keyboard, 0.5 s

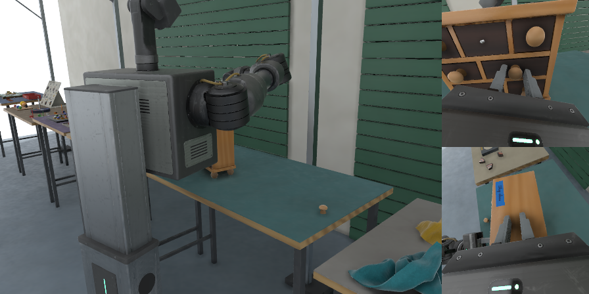R -63 316 1637, -42 63 65, 84 0 54, 20. L -110 435 1563, 88 0 47, 45 30 -84, 35. Base. Camera 574, -1 27 96, 100 3 0

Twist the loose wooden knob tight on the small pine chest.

L> w1 k48 l26
